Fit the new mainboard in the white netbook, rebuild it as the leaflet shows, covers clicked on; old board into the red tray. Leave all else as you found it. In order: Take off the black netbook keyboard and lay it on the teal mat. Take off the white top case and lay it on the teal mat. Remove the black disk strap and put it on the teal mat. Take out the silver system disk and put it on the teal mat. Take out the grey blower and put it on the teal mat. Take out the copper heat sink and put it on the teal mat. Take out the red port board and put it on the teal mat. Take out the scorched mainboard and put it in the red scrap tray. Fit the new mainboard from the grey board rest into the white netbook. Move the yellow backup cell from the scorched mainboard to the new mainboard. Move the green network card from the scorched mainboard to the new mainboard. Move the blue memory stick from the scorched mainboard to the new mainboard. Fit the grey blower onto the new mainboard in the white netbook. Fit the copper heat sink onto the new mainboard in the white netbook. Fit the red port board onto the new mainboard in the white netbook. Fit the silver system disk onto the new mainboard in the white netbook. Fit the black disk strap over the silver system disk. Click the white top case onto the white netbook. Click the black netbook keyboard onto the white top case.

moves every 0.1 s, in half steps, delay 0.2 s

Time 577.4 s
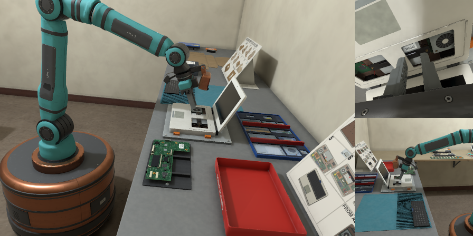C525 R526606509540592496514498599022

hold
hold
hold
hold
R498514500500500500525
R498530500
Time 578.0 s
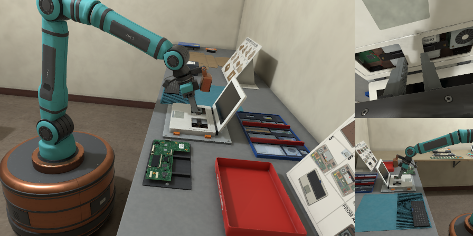C525 R527606502542591498505500600022

R498540500
R498536500
R498522502
hold
hold
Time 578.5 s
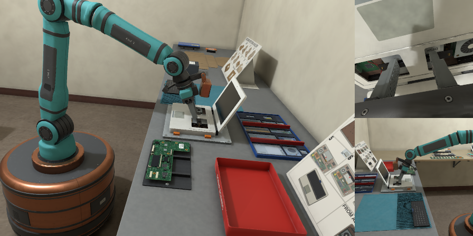C525 R527612502542591498505500600047

hold
hold
R498498500500500500460
R498498500500500500460
R498496500500500500464
hold
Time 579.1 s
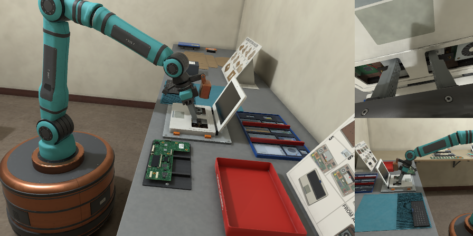C525 R527613502542591498504500600035

R498494500
R498490500
R498484500
R498478500
R498472500
R498464500
R498458500
R496458500
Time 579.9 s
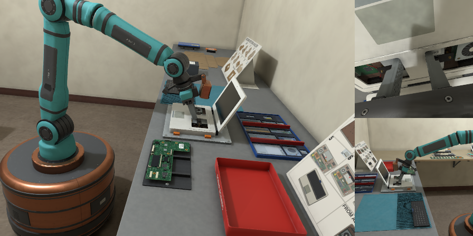C525 R527613502541591498504500600035

R498478502
hold
R498492502
hold
hold
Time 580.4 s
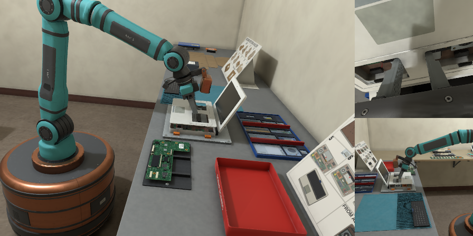C525 R527607502542591498505500600035

hold
R497496520
R498496540
R499496566
R500498588
R501498610
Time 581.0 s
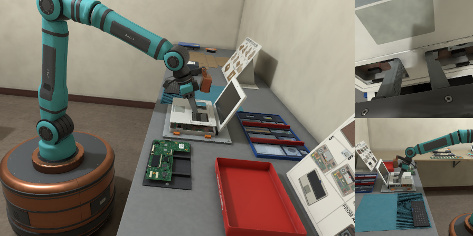C525 R527607504542591498505500600035

R502496626
R502496638
R503496642
R501498646
R501496646
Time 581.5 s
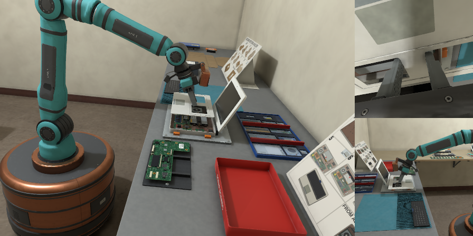C525 R527607526542591498505500600035

R501496646
R503496644
R505498644
R513498642
R544498622
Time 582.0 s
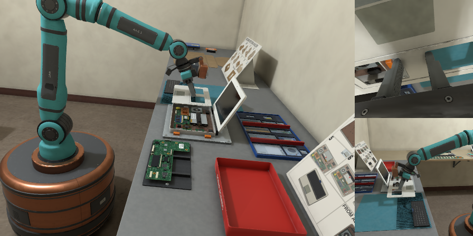C525 R528607555542591498505500600035

R579496596
R611498563
R628502536
R629512520
R621524513
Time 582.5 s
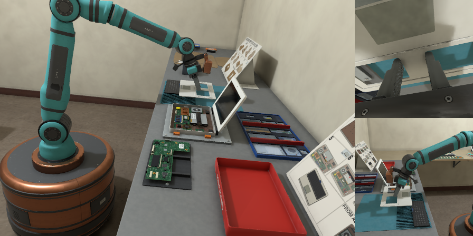C525 R539607578542591498505500600035

R592542508
R562552505
R532552503
R512542501
R502526500
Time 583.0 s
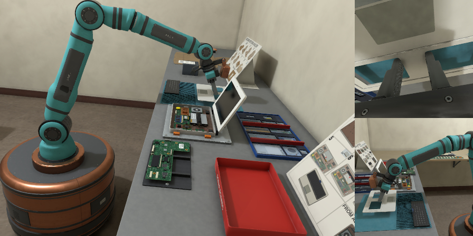C525 R561613581542591498505500600035

R498512500
hold
hold
R498500500500500500512
hold
hold
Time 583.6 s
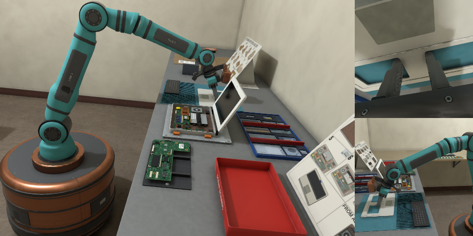C525 R563619581542591498504500600035

hold
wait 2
R498496502
R498480500500502500500
R494462498502508502500
R475444489504520504500
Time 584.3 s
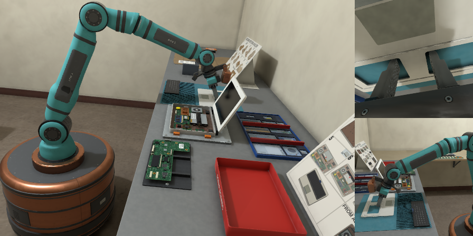C525 R563619581542591498505500600047

R455438481506532506500
R431446470509540507500
R416462461509544509500
R408480455510546510500
R406492450511548510500
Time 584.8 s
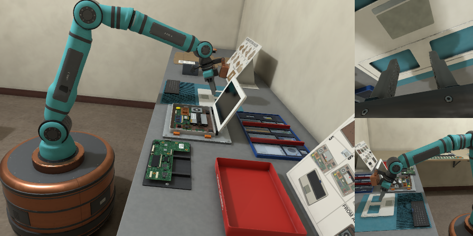C525 R556609577538592495522496597047

R411496441510548511500
R418498432511548511500
R431498420510546511500
R447496408511548510500
R465496403510546510500
